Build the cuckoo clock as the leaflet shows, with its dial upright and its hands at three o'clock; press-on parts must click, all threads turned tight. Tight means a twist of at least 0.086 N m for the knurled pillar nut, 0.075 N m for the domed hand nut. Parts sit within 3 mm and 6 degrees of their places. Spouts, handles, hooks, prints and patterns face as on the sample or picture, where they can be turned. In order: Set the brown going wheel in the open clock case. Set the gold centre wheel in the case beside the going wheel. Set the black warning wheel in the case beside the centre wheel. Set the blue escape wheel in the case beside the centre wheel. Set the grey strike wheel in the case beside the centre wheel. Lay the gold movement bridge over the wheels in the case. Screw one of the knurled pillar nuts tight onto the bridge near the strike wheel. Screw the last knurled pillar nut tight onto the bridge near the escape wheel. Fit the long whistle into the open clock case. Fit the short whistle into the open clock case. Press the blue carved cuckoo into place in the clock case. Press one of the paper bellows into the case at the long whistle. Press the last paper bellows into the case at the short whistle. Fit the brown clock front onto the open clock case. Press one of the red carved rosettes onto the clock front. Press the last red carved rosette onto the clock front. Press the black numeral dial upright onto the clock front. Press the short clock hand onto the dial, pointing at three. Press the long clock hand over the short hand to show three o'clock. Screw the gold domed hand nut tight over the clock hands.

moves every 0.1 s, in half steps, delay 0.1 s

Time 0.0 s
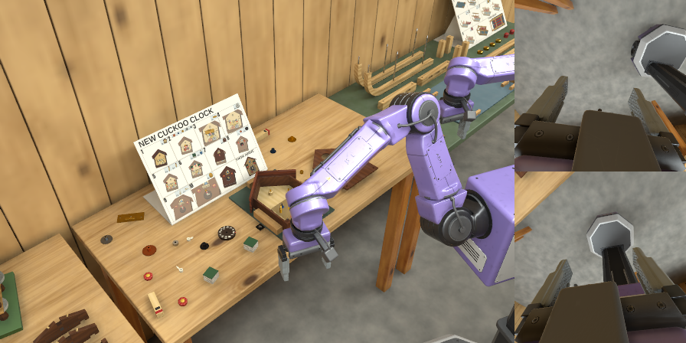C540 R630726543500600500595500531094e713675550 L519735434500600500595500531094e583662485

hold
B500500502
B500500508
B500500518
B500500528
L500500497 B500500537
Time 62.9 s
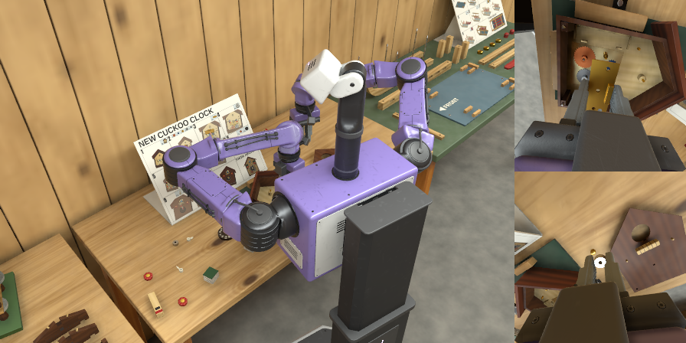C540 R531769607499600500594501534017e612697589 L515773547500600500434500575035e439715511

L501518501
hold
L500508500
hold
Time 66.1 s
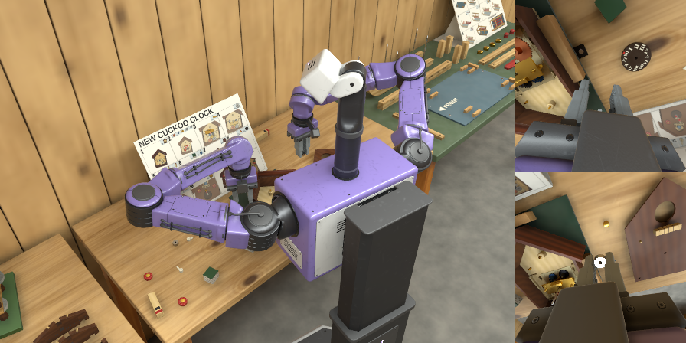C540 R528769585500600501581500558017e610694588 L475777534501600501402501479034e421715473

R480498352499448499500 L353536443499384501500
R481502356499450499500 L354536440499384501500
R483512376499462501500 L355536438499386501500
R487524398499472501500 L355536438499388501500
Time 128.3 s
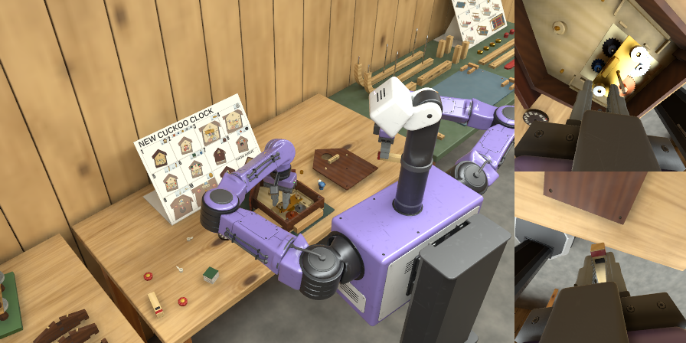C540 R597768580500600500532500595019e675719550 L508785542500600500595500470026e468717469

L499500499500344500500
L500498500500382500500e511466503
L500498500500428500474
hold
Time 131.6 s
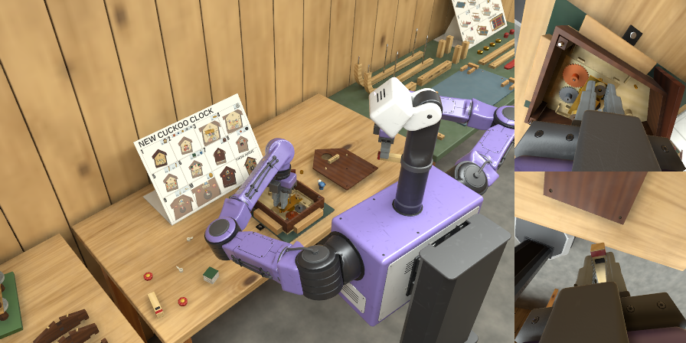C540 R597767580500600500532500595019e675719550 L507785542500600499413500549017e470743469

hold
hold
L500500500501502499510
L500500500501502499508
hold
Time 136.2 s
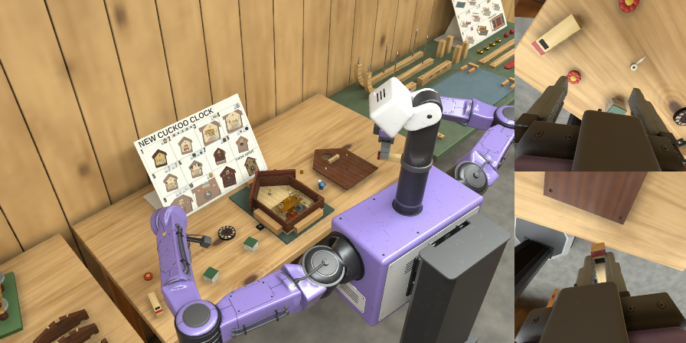C540 R597767580500600500532500595019e675719550 L433784470500600500512500599094e462726391

L429516430500408500500
L437514436500440500500
L448512447
L466506466
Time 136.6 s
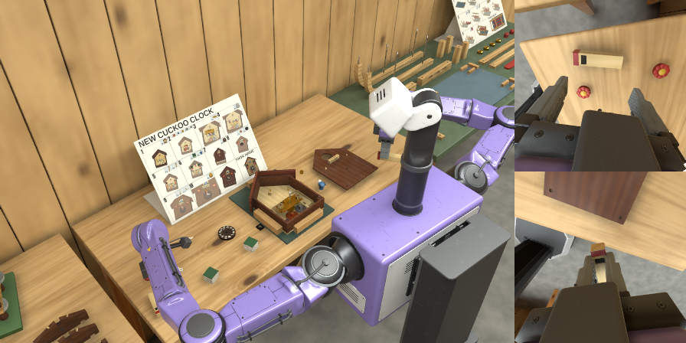C540 R597768580500600500532500595019e675719550 L422786460500600500459500591094e464728387

L481504482499496501500
hold
L497500497
hold
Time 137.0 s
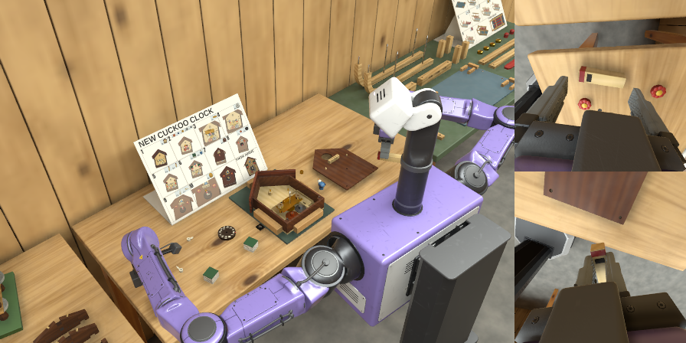C540 R597768580500600500532500595019e675719550 L418787455500600500454500589094e465729386

hold
R490500495499482501500
R478498491499460501500
R462498486496430501500
R450498481494408503500
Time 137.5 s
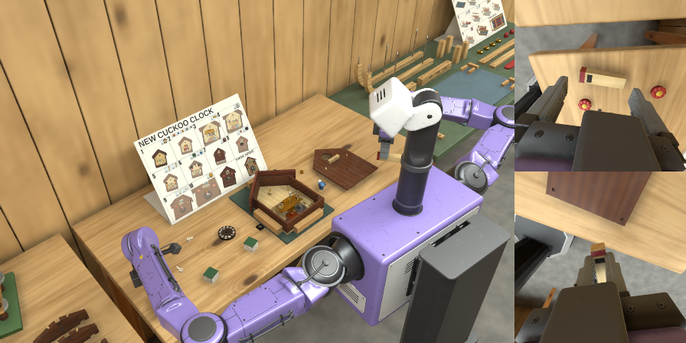C540 R596767580500600500526500597019e675719550 L418787455499600500454500589094e465729386

R441498478493392501500
R436498475493384501500
R436496475492378500500
R436496475492376500500
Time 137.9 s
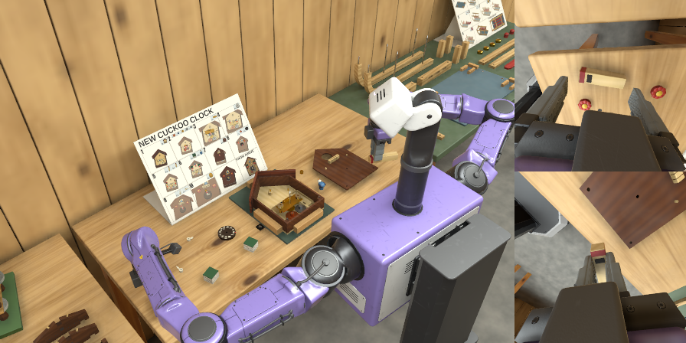C540 R588767577501600497475503597019e669715554 L418787455499600500454500589094e465729386

R436496475492376497500
R436498475493376496500
R436498475493376496500
R437498477495376494500
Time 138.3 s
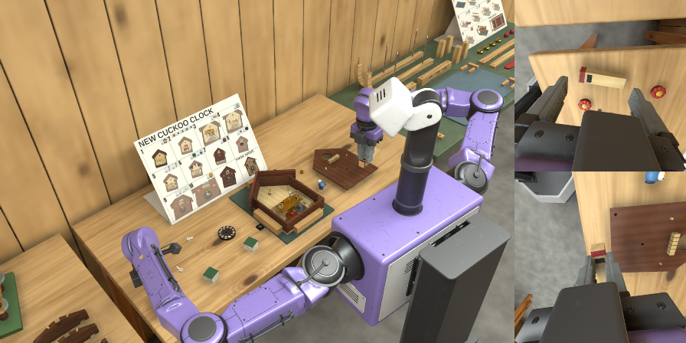C540 R579767573505600494422508562019e658709559 L418787455499600500454500589094e465729386

R436496478495376494500
R437496479497376494500
R436496481499376493500
R436496481500376494500e423476506
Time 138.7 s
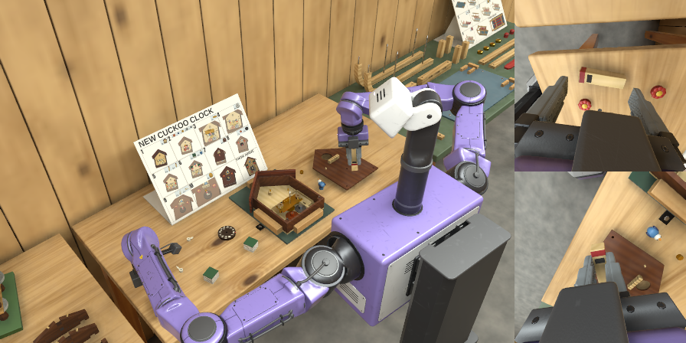C540 R569766570512599497401512503019e646703562 L418787455499600500454500589094e465729386

R436496481502376493500
R433496481502376493500
R433496481504376493500
R431496482504376493500
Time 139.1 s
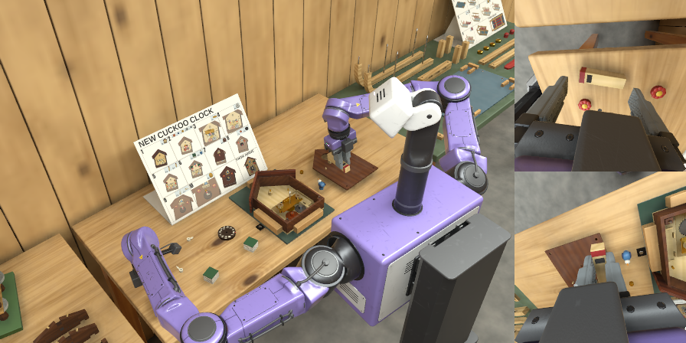C540 R559766567515599506420516442019e634699562 L418787455499600500454500589094e465729386

R431496482506376495500
R430496481507376496500
R430496481506376497500
R429498479507376499500
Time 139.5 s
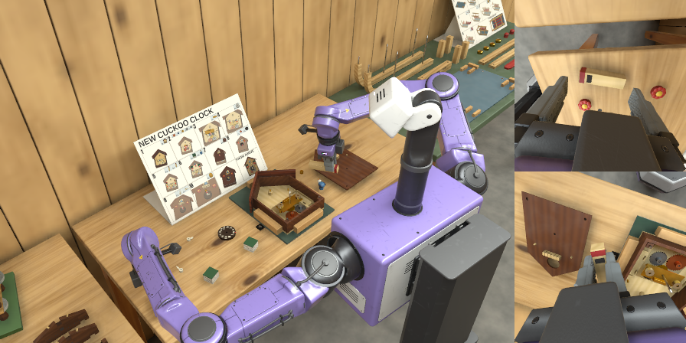C540 R549765564511598517471520406019e625695561 L418787455499600500454500589094e465729386

R426498479507376499500
R424498478508376500500
R426496476508376503500
R424496475507376504500
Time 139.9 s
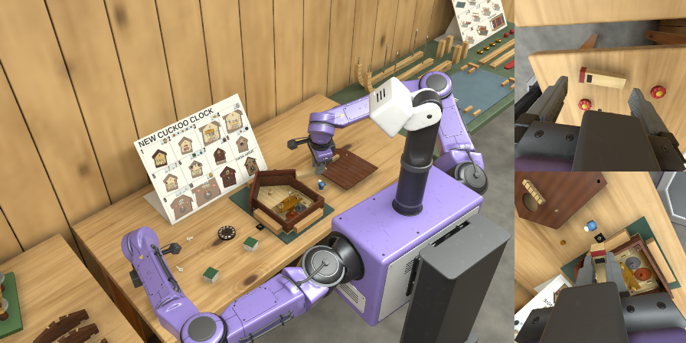C540 R538765561498597524534523409019e620694560 L418787455499600500454500589094e465729386

R426496473505376506500
R430496475505382506500
R448496480504412504500
hold
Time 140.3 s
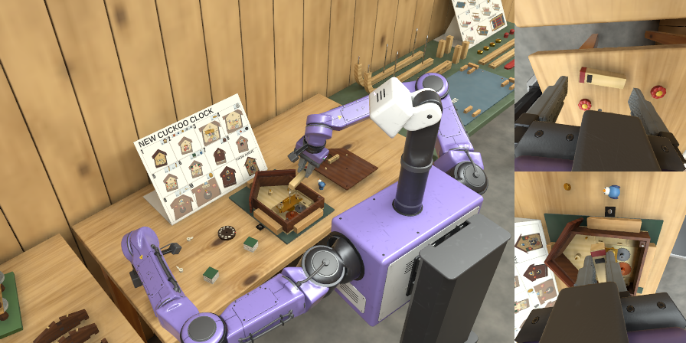C540 R526765557481596520581527448019e618696561 L418787455499600500454500589094e465729386

hold
hold
hold
R500500500
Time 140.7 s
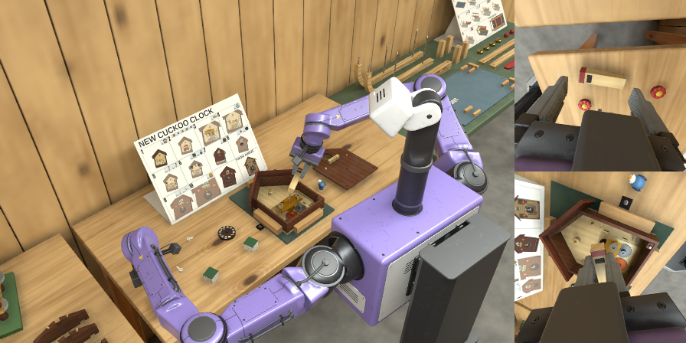C540 R523764556476596517590529468019e617697561 L418787455499600500454500589094e465729386

R496500498501494501500
R478500491500464503500
R458498482501428504500
R443498474501398507500
R433498469503384509500
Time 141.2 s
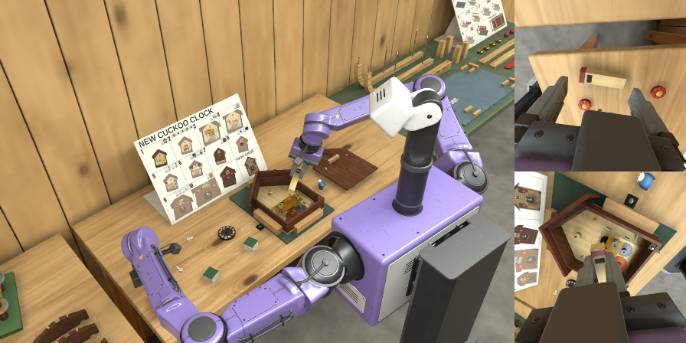C540 R520764555473595513593529480019e617698561 L418787455499600500454500589094e465729386

R432498468501378510500
R430500466498380510500
R426504465497398508500
R425512466498422507500
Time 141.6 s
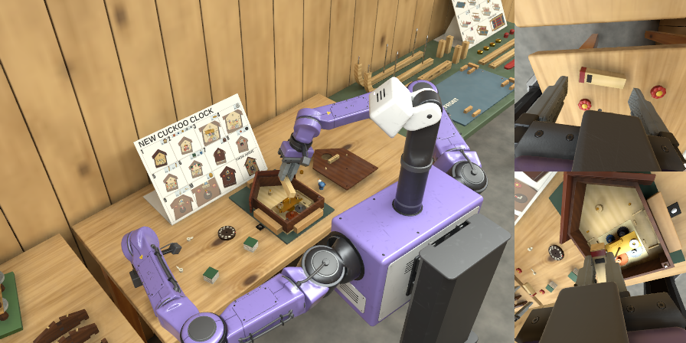C540 R510764550467594495587533537019e611703562 L418787455499600500454500589094e465729386

R435528471500452506500
R450548478
R472572488
R487590495
